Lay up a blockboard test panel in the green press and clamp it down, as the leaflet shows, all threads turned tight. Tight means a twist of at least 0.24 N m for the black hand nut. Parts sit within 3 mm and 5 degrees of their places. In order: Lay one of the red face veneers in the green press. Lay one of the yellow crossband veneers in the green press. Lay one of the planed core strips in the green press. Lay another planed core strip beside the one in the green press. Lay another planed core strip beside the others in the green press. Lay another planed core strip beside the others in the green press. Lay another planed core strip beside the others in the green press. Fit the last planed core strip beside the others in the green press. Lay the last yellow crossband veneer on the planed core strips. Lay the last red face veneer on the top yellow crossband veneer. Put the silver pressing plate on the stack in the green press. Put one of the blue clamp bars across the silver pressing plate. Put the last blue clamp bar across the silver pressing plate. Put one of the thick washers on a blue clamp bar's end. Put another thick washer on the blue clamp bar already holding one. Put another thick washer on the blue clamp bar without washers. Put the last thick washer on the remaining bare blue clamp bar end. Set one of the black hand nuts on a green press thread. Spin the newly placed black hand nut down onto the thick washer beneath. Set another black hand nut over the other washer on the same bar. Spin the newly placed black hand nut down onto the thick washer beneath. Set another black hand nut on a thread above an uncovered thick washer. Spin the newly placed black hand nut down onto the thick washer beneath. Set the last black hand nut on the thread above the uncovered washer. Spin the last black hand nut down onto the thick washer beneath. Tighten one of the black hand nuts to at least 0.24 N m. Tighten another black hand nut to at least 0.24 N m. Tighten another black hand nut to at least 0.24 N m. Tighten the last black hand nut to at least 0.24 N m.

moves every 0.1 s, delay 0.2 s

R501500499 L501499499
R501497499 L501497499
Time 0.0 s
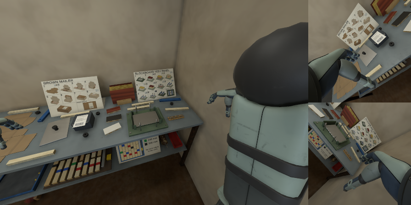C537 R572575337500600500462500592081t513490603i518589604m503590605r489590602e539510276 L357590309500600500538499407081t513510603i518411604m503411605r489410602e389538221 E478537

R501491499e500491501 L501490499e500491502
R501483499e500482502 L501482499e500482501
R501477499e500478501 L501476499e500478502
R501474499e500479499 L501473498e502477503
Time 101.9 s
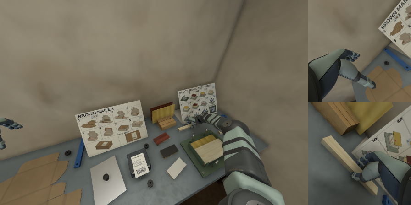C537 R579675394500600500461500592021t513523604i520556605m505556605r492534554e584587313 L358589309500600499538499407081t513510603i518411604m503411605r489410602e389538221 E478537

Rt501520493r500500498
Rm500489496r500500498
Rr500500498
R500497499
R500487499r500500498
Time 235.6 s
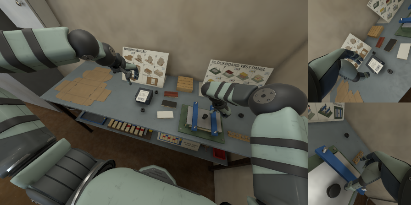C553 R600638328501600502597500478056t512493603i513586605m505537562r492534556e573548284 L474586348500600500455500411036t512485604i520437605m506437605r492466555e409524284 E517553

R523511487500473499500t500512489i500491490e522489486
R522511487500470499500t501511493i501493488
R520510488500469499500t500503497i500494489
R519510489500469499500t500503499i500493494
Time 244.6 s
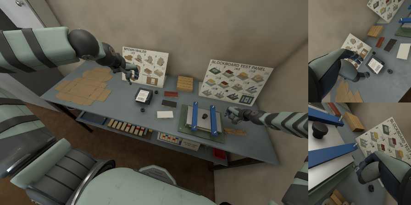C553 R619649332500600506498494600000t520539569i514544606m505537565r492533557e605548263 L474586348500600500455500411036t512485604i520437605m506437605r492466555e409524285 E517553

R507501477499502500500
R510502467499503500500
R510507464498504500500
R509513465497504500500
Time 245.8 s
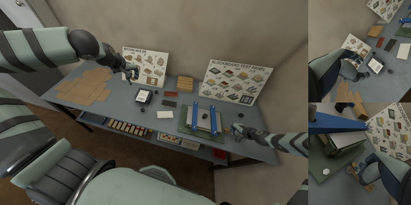C553 R625663311500600501507499600000t517537568i515540605m505536562r492533556e612552257 L474586348500600500455500411036t512485604i520437605m506437605r492466555e409524285 E517553

hold
hold
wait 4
R499504500
R499509500
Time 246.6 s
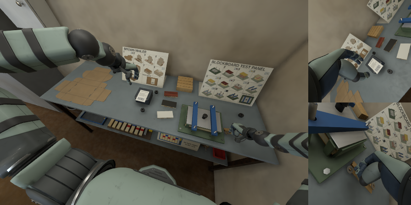C553 R625663311500600501507499600000t517537568i515540605m505536562r492533556e612553257 L474586348500600500455500411036t512485604i520437605m506437605r492466555e409524285 E517553

R500511500
R500511501500500500500
R500509500
R499505499
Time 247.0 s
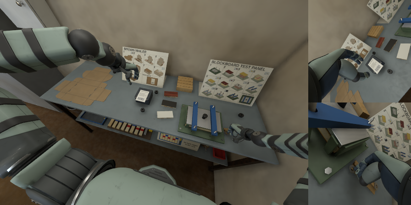C553 R625667311500600501507499600000t517537568i515540605m505536562r492533556e612556258 L474586348500600500455500411036t512485604i520437605m506437605r492466555e409524285 E517553

R499503496
R499503493
R499504490
R499501491
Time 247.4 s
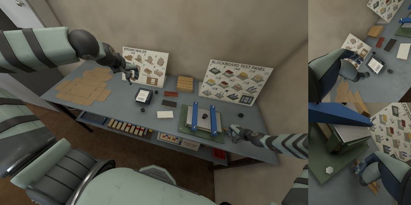C553 R625669311501600501507499600000t517537568i515540605m505536562r492533556e613558259 L474586348500600500455500411036t512485604i520437605m506437605r492466555e409524285 E517553

R500500490
R501500490
R503500489
R505499488
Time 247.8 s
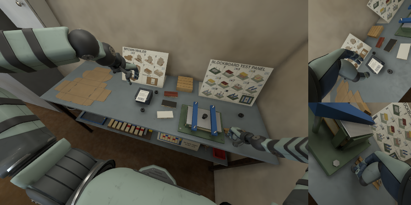C553 R625670307500600501507499600000t517537568i515540605m505536562r492533556e613558257 L474586348500600500455500411036t512485604i520437605m506437605r492466555e409524285 E517553

R505499487
R505499487
R506499487
R505499487
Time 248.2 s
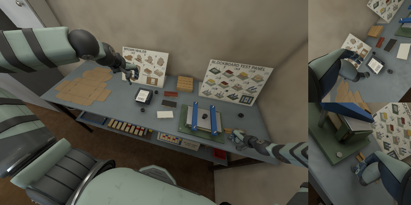C553 R627670302500600501507499600000t517537568i515540605m505536562r492533556e615558255 L474586348500600500455500411036t512485604i520437605m506437605r492466555e409524285 E517553

R502496493
R500492498
R499486499
R499481499
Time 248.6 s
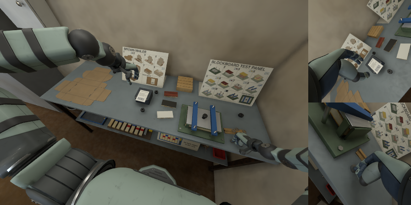C553 R629669298500600501507499600000t517537568i515540605m505536562r492533556e616557252 L474586349500600500455500411036t512485604i520437605m506437605r492466555e408524285 E517553

R499479498
R500480499
R500487499
R499494499
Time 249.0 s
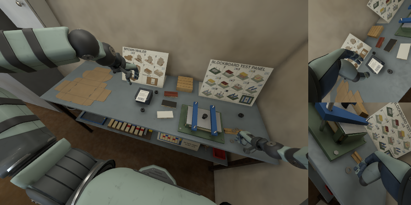C553 R629661298500600501507499600000t517537568i515540605m505536562r492533556e615551250 L474586349500600500455500411036t512485604i520437605m506437605r492466555e409524285 E517553

hold
hold
hold
hold
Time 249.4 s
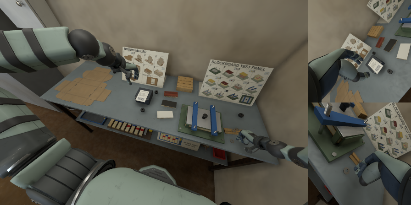C553 R629659298500600501507499600000t517537568i515540605m505536562r492533556e615548249 L474586349500600500455500411036t512485604i520437605m506437605r492466555e409524285 E517553

Rt500501502i499503501
Rt499499514i498514503
Rt498484531i498527503
Rt496464533i499541499
Rt497456521
Rt498470507
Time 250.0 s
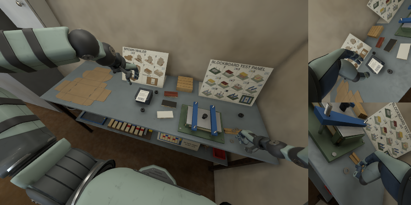C553 R629659298500600501507499600004t516530591i513558608m505536562r492533556e615548249 L474586349500600500455500411036t512485604i520437605m506437605r492466555e409524285 E517553

Rt499483499i500513497
hold
hold
R500502500t500505501i500496501
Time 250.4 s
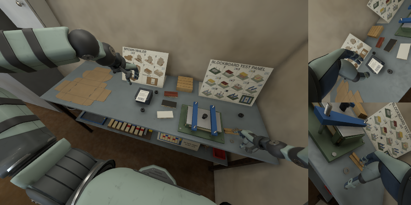C553 R629659298500600501507499600056t513492604i513586605m505536562r492533556e615548249 L474586349500600500455500411036t512485604i520437605m506437605r492466555e409524285 E517553

R500506500501500500500t500509499i500491499
R499508500502500500500t500511494i500488494
R499508500502500500500t500511489i500489490
R500507501502500500500t500511488i500491488
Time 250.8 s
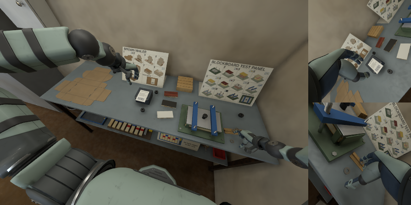C553 R629661298500600501507498600048t513498604i513581604m505536562r492533556e615549250 L474586349500600500455500411036t512485604i520437605m506437605r492466555e409524285 E517553

R500507501502500500500t500510492i500491493
R499507500502500500500t500505498i500499500
R499506500502500500500t500502499i500499500m500500499r500500499
R499503500t500502499i500498499m500500501r500501500
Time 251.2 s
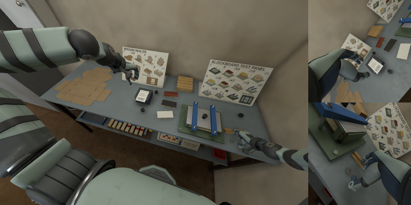C553 R629665299500600504507496600028t513511592i513568592m505536562r492533556e616553250 L474586349500600500455500411036t512485604i520437605m506437605r492466555e409524285 E517553

Rt500504499i500498498
Rt500503499i500498499m500500501
hold
Ri501497499m500500499r500500499
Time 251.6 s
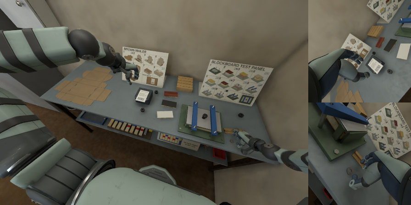C553 R629666299500600506507494600025t513514591i513566592m505536563r492534556e617556250 L474586349500600500455500411036t512485604i520437605m506437605r492466555e409524285 E517553

Rt500502499i501495498m500500497r500500497
Rt500499500i500498500m500500499r500499500
Rm500500501
Rt500499500
hold
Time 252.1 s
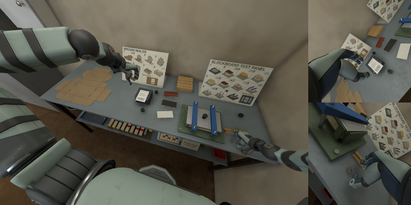C553 R629666299500600506507494600021t513516590i514562590m505536561r492534554e617556250 L474586349500600500455500411036t512485604i520437605m506437605r492466555e409524285 E517553

hold
R499507499
R499514498501500500500
R500514498
R500510499
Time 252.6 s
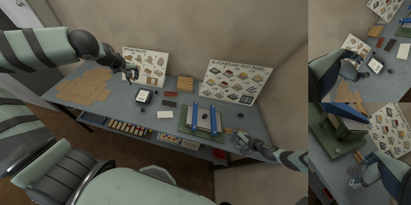C553 R629668299500600506507494600022t513515590i513563592m505536563r492533555e617557250 L474586349500600500455500411036t512485604i520437605m506437605r492466555e409524285 E517553

R499507500
R499505499
R499502499
hold
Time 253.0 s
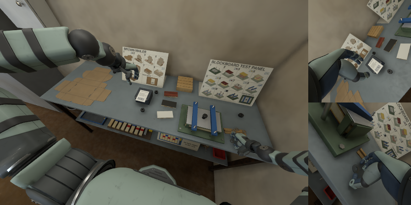C553 R629673299500600506507494600022t513515590i513563592m505536563r492533555e618562251 L474586349500600500455500411036t512485604i520437605m506437605r492466555e408524285 E517553

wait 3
R499500499
hold
R499501500
hold
Rt501500501
hold
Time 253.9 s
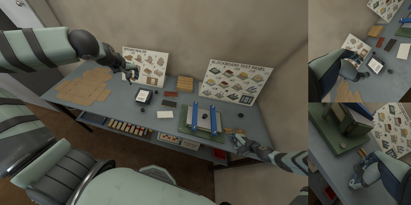C553 R629674299500600506507494600022t513515590i513563592m505536563r492533555e618563251 L474586349500600500455500411036t512485604i520437605m506437605r492466555e409524285 E517553

hold
Rt501503501i501496500
Rt501504500i501495500
Ri501495500
R500500499t501504500i500495500
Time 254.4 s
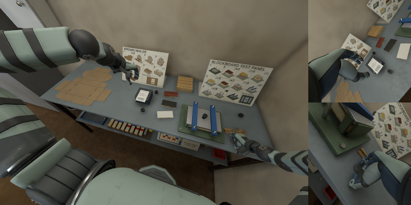C553 R629674299500600506507494600021t513516590i514561592m505536563r492533555e618563251 L474586349500600500455500411036t512485604i520437605m506437605r492466555e409524285 E517553

Ri500495500
Rt500503501i500495500
Rt500503501i500495500
Rt501503500i501495500
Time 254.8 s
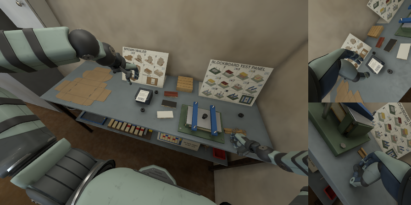C553 R629674299500600506507494600013t514520590i514555592m505536563r492533555e618563251 L474586349500600500455500411036t512485604i520437605m506437605r492466555e409524285 E517553

Rt500499500i500499500
Rt500502499i500497498m500500498r500501499
Rt500504498i501496497m500500497r500500497
Rt500505499i501495498
Rm500500497r500500498
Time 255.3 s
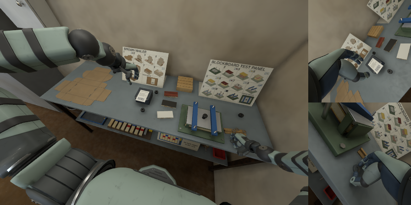C553 R629674299500600506507494600012t514521591i515553592m505536562r492534555e618563251 L474586349500600500455500411036t512485604i520437605m506437605r492466555e409524285 E517553

Rr500500498
Rm500500497r500500498
hold
Rt500503498m500500497r500500498
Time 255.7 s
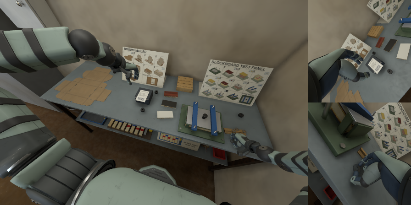C553 R629674299500600507507494600010t514522591i515554592m505536558r492534552e618563251 L474586349500600500455500411036t512485604i520437605m506437605r492466555e409524285 E517553

R500499499
hold
Rm500501499r500501499
R499500499
Rt500501499i501496498
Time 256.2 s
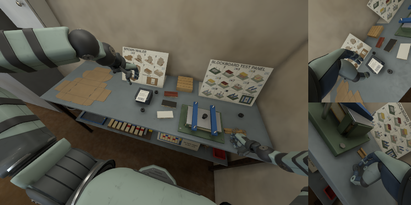C553 R629673299500600506507494600010t515523590i515554592m505536555r492534550e618563251 L474586349500600500455500411036t512485604i520437605m506437605r492466555e409524285 E517553

Rt500501500i500499500m500499500r500499500
Rt500499500i500501500m500499501r500499501
hold
Rt500498500i500502500
Rt500498500
Rt499495500i499505500
Rt499493501i499507500m500500503r500500502
Rt498492500i499506499m500500505r500500504
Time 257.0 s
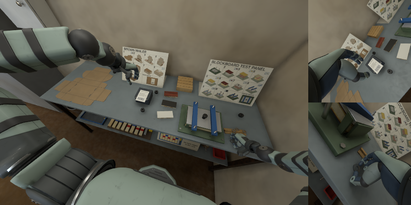C553 R629674299500600506507494600012t515521590i515556592m505536555r492534550e618563251 L474586349500600500455500411036t512485604i520437605m506437605r492466555e409524285 E517553

Rm500500505r500500504
R499499499500497500500m500500504r500500503
R499499499500490500500t501498500r500500502
R499499500500485499500t501501500m500500502
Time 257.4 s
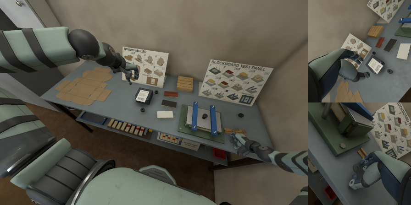C553 R629673299500600506507494600023t513513590i514562592m505536559r492534553e618563251 L474586349500600500455500411036t512485604i520437605m506437605r492466555e409524285 E517553

R499498499500483499500t500502500
R499498499500483500500t501503500
R500497499500483500500t500503500
R500498499500486500500
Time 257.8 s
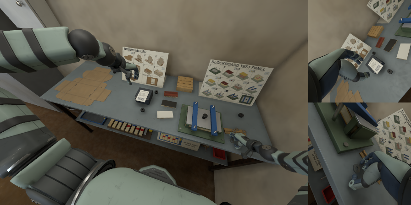C553 R629673299500600506487494599024t514513590i514563591m505536562r492534555e618564252 L474586349500600500455500411036t512485604i520437605m506437605r492466555e409524285 E517553

R499501499500493500500
R499502500500498500500
hold
hold
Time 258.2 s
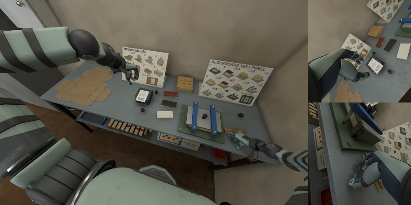C553 R629673299498600506468494595021t514516590i514563591m505536562r492534555e617567252 L474586349500600500455500411036t512485604i520437605m506437605r492466555e408524285 E517553

Rt500499500
hold
R499500499
R499501499
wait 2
Rt500500501
hold
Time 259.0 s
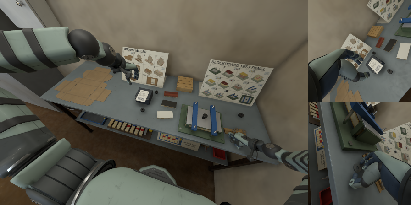C553 R629674299498600506468494595021t513516590i514563591m505536562r492534555e618568253 L474586349500600500455500411036t512485604i520437605m506437605r492466555e409524285 E517553

hold
Rt500502500i500497500
Rt501505500i501495500
hold
Ri501495500
Ri500495500
Rt500502500i500495500
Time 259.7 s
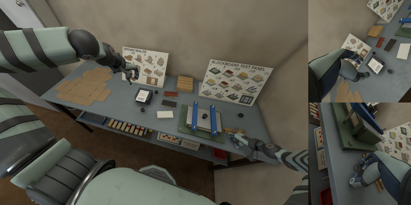C553 R629674299498600505468494595015t514519590i514558591m505536562r492534555e618568253 L474586349500600500455500411036t512485604i520437605m506437605r492466555e409524285 E517553

Rt500503500i500495500
Rt500504501i500495500
Rt500501500i500499499
Rt500503499i500497498m500500498r500500499
Ri501496498m500500497r500500497
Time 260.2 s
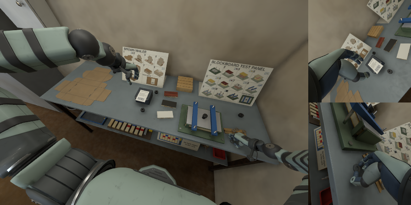C553 R629674299498600506468494595011t514521590i515553592m505536562r492534555e618568253 L474586349500600500455500411036t512485604i520437605m506437605r492466555e409524285 E517553

hold
Rm500500497
Rm500500497r500500498
hold
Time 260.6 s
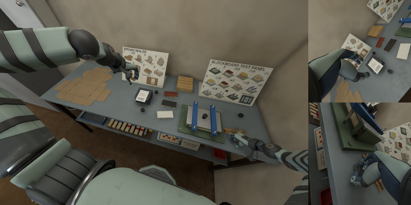C553 R629674299498600506468494595010t514523590i515554592m505536560r492534552e618568253 L474586349500600500455500411036t512485604i520437605m506437605r492466555e409524285 E517553

R499496499m500500497r500500498
R499485499
R497474505500501500500t501503499i501495498r500501498
R492468516500503500500m500501499
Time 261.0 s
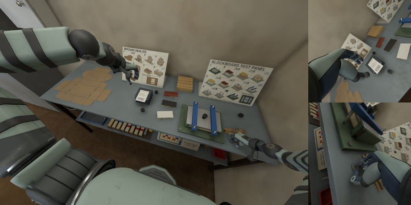C553 R629672299498600506468494595009t514523590i515553592m505536556r492534550e617567252 L474586349500600500455500411036t512485604i520437605m506437605r492466555e409524285 E517553

R488467527499506499500t500503499
R484470536499507499500r500501499
R482474542500508500500
R481477544500509500500
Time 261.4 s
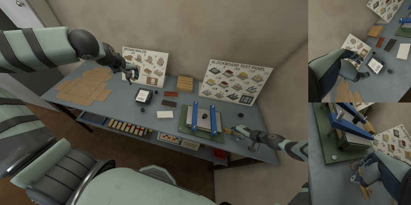C553 R625659309499600505474495596009t515523591i515553592m505537555r492535549e614555255 L474586349500600500455500411036t512485604i520437605m506437605r492466555e408524285 E517553

R481477544500509500500
R481477544500509500500
R481478544500509499500
R480480545500508499500
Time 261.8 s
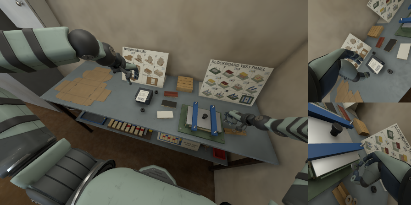C553 R617649328499600505487495599009t515523591i515553592m505537555r492535548e605547263 L474586348500600500455500411036t512485604i520437605m506437605r492466555e409524285 E517553

R481484543500507500500
R485494536500506500500
R489503525500504500500
R494506512
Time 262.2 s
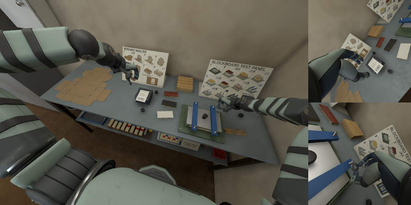C553 R609642348500600505498495600009t515523591i515553592m505537555r492535548e595545271 L474586348500600500455500411036t512485604i520437605m506437605r492466555e409524284 E517553

R499505503501501500500
R500504499
R500502499
hold
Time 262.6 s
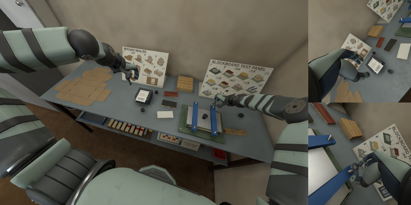C553 R607644353500600505502495600009t515523591i515553592m505537555r492535548e592549275 L474586348500600500455500411036t512485604i520437605m506437605r492466555e409524284 E517553

hold
hold
hold
hold
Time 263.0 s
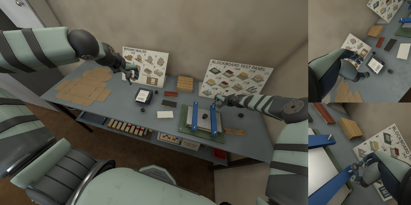C553 R607645353500600505502495600009t515523591i515553592m505537555r492535548e592550276 L474586348500600500455500411036t512485604i520437605m506437605r492466555e409524284 E517553

R501499497
hold
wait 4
Rt499504498i500495499
hold
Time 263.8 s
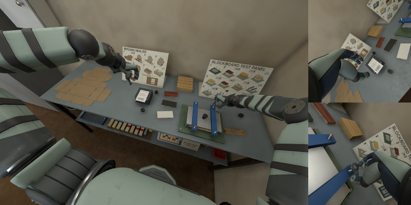C553 R607645353500600505502495600009t515523591i515553592m505537555r492535548e592550276 L474586348500600500455500411036t512485604i520437605m506437605r492466555e409524284 E517553

hold
R503502500
R505505500
R504505500
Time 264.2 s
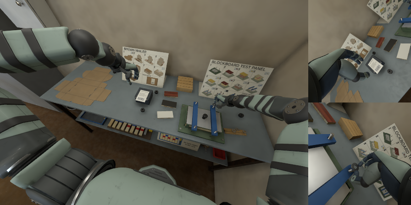C553 R607645353500600505501495600009t514524591i515553593m505537555r492535548e592550276 L474586348500600500455500411036t512485604i520437605m506437605r492466555e409524284 E517553

R502504500
R501504499
R500503498
R499502498t501503499i501496498
